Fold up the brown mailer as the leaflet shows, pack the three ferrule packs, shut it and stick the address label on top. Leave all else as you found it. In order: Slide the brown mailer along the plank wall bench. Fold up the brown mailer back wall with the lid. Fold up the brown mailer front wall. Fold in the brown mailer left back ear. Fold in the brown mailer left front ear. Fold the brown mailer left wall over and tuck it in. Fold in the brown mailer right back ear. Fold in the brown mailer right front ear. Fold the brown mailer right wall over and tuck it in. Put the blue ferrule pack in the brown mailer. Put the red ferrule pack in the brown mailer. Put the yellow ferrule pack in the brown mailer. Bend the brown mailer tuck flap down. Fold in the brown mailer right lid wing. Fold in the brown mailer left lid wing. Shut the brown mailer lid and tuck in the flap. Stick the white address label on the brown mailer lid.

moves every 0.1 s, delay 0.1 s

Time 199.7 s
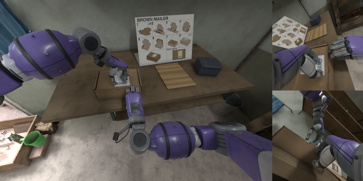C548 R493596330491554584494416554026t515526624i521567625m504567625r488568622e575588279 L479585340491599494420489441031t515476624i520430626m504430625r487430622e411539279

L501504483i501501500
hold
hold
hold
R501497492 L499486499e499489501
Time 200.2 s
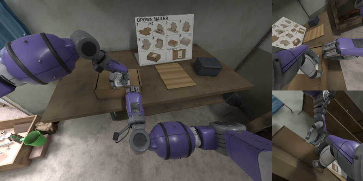C548 R493596330491554584494416554026t515526624i521567625m504567625r488568622e575588279 L480585336491599494420489441030t515476624i521431626m504431625r487430622e409540277

R504492485t500497500i499504501m500505501r500503500 L496471499500499500500t500502500i500497499m500497500r500497500e497482500
R516483489503500500500t500491500i499509500m499509500r500508500 L479470501502494499500t500508500i500491500m500491500r500492500e485485490
R528475499507500501500t500486500i500513500m499513500r500512500 L461481502503489497500t500513500i500486500m500486500r500487500e473492479
R534473506509499501500t500486500i500513500m500513499r500513500 L450487503504486496500t500512500i500488500m500488500r500488500
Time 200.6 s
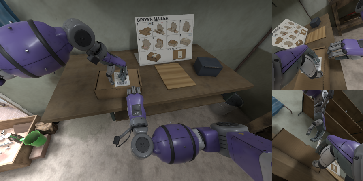C548 R497591326490552585494414551038t515521624i521573626m504574626r488573622e581586278 L474576336492600494424490436041t515480624i521425625m504425625r487425622e402534273

R535475509508499501500r500510500 L450488502505486496500
R536478515505498501500i500504500r500505500 L450487503505486496500
R536482521503497500500m500501500e538465497 L450487503504486496500
R537483525502497500500e537461496 L449488503504486497500
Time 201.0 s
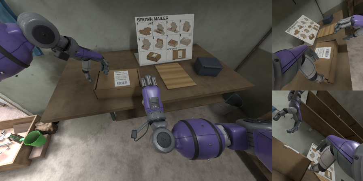C548 R510581330488544589494410543059t515510624i521584626m504584625r488584622e593578276 L456571337498600500436499423059t515490624i521416625m504416625r487415622e393534263

R537484525501497500500e535461492 L450488503505486497500
R536484524501497500500e531462489 L451488502505486496500
R534485523502497500500 L454488502504486496500
R522490515501498501500 L470493501502491498500
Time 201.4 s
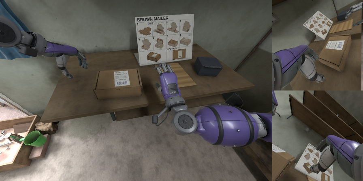C548 R525574340484542589492409541060t515509624i521584626m504584625r488585622e608561274 L434566339503600507453508412060t515490624i521416625m504416625r487415622e385533251

L489498501
R501500501500500500500
hold
hold
